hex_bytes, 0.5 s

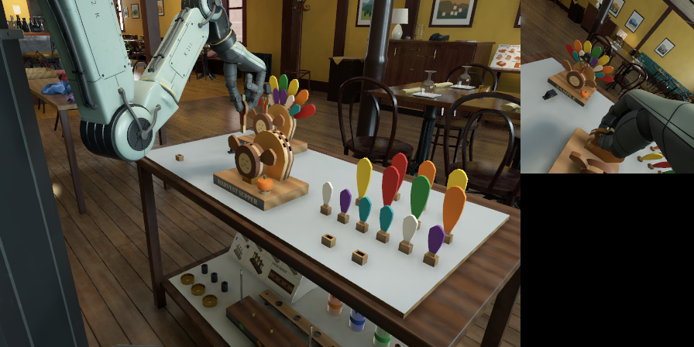R -43 184 942, 1 100 1, 77 -1 64, 3, tips 20 45 149, 31 67 150, 8 66 150, -14 51 67. Base. Camera 420, 0 38 93, 100 -1 0

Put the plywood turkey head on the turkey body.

4D96C07F37F6816815FFF800800800800800800800800800800800800800800800
